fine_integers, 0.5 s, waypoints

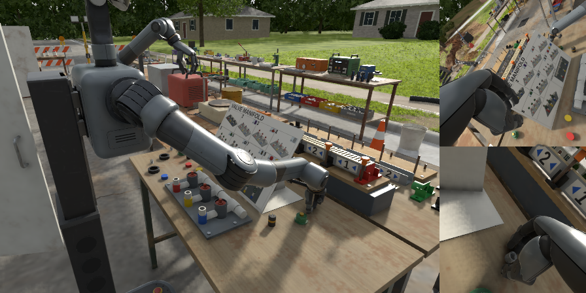R 671 -329 19, -1 0 -100, 89 46 -1, 30, tips 17 23 123, 26 70 124, 6 70 125, -13 40 66. L 462 299 492, -1 1 -100, -76 66 1, 19, tips 17 -29 124, 25 -65 124, 6 -65 125, -13 -40 67. Base. Camera -114 -903 665, 49 78 -39, 85 -53 0
67085,-32944,1904,-16337,-26706,81,3044,1704,2316,12341,2564,7010,12428,560,7010,12454,-1308,3988,6636,46168,29852,49165,13029,-28551,-120,1946,1696,-2901,12369,2516,-6500,12429,560,-6494,12474,-1309,-4012,6675,0,0,0

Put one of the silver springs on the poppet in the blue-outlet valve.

67085,-32954,1907,-16337,-26704,86,1670,1710,3013,12343,2534,6295,12429,560,6092,12457,-1330,4017,6594,46185,29855,49161,13029,-28549,-120,1986,1686,-2908,12371,2489,-6571,12432,560,-6488,12477,-1326,-4010,6602,-1,0,2
